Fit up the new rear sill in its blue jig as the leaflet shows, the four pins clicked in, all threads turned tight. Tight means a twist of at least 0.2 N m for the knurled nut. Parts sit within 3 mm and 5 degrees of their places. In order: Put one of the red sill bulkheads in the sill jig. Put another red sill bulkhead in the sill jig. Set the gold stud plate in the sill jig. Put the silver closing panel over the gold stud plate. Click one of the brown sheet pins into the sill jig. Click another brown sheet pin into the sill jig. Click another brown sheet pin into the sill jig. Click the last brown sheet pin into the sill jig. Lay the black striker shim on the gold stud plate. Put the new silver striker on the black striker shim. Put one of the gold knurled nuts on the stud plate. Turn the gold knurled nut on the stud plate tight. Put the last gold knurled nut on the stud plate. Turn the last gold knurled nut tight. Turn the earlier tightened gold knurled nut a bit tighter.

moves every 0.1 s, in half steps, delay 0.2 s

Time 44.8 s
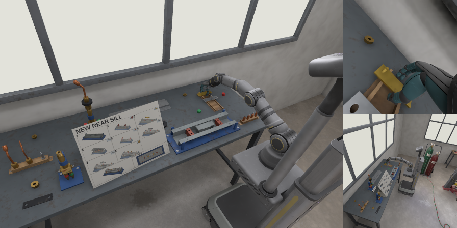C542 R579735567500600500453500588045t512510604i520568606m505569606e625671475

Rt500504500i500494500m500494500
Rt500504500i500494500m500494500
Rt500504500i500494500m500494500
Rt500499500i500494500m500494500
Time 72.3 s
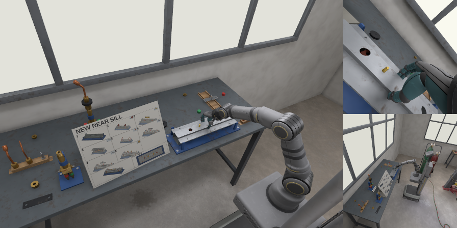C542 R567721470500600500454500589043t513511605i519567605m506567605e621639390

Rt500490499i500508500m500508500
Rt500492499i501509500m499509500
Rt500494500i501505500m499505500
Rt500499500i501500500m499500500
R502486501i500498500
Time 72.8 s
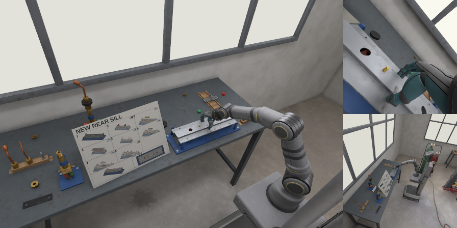C542 R568721470500600500454500589058t513504604i519575606m506574605e622639390

R502464501t500501500
R519444507t500501500
R544434516
R578446532
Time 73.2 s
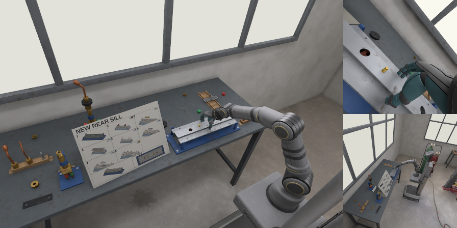C542 R568719470500600500453500589059t513503604i520575606m505575605e622639389

R606470544
R624496551
R634510554
R639514554
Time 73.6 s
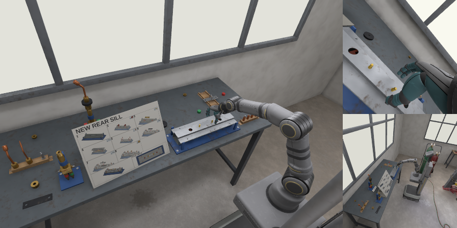C542 R577711474499600500454500589058t513504604i520575606m505575605e629636388

R640516555
R639516554
R639516554501500498500
R632514553
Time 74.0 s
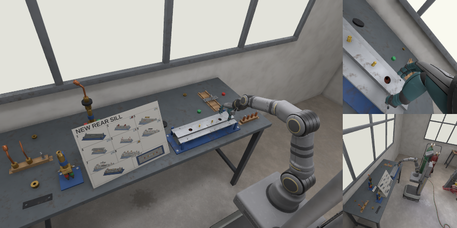C542 R598712482499600500454500589058t513504604i520575606m505575605e636635392

R625512549
R610514544
R595512538
R571516528
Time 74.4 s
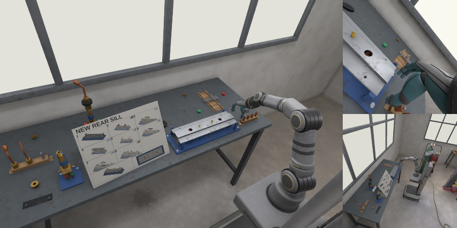C542 R620715491500600500454500589058t513504604i520575606m505575605e642637397

R547524518
R524522510
R511516506
R504506502
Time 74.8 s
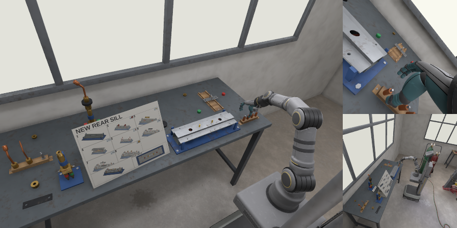C542 R633717496500600500453500589058t513504604i520575606m505575605e646640402

hold
hold
R500500500
hold
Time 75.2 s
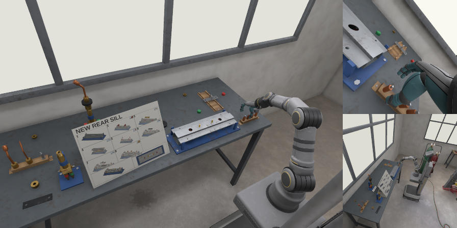C542 R634719496500600500454500589058t513504604i520575606m505575605e647640403

hold
R499502502
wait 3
Rt500501500i500501500
Rt500507500i500495500m500494500
Rt500512500i500489500m500488500
Rt500512500m500488500
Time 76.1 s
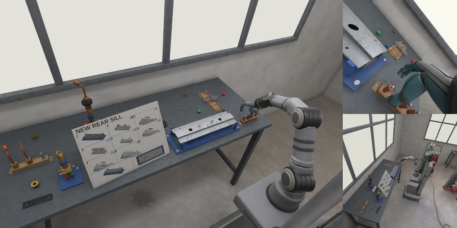C542 R634720496500600500454500589058t513504604i520575606m505575605e647640403

Rt500511500i500489500m500490500
Rt500503500i500495500
Rt500502500i500495500m500497500
Rt500502499i500497499m500498499
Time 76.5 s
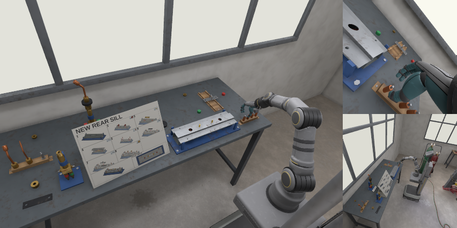C542 R634720496500600500454500589035t513516604i520564606m505563605e647640403

Rt501516497i499491498m500492498
Rt500501500i500498500m500499500
Rt501511498i499494499m500494499
R500508500t499494501i501504501m500504501
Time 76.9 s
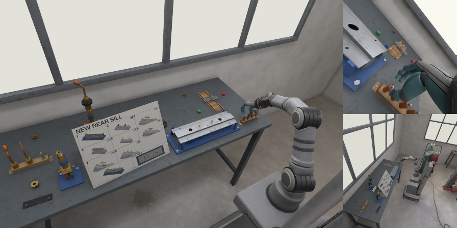C542 R634720496500600500454500589024t513521604i520558605m505558604e647640403

R502520501
R502530501
R502536501i500502500
R500534500
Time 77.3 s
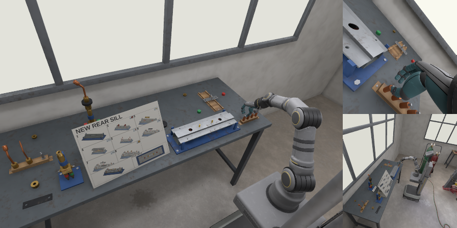C542 R634721496500600500454500589021t513523604i520557605m505557605e647641404

R500528500
R500520500
hold
hold
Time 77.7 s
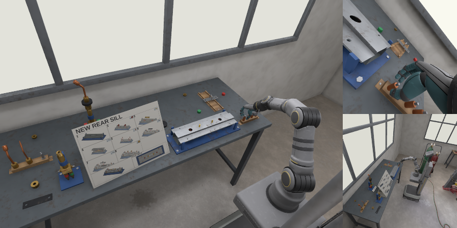C542 R634726496500600500454500589026t512520604i520559605m505559605e648642406

hold
hold
Rt500505500i500496500m500495500
R503498499
Ri500496500m500495500
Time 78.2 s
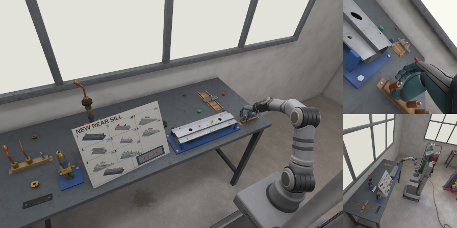C542 R634728496500600500454500589026t512520604i520559605m505559605e648642406

Rt500504500i500495500m500495500
Rm500495500
Rt500503500i500495500m500495500
Rt500503500i500495500m500495500
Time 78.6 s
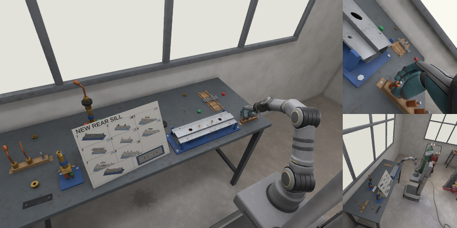C542 R634727496500600500454500589015t512525604i520554605m505553605e648642406

Rt500503500i500495500m500495500
Rt500499500i500495500m500499500
Rt500501500i500499500m500499500
Rt501507498i499498499m500497498
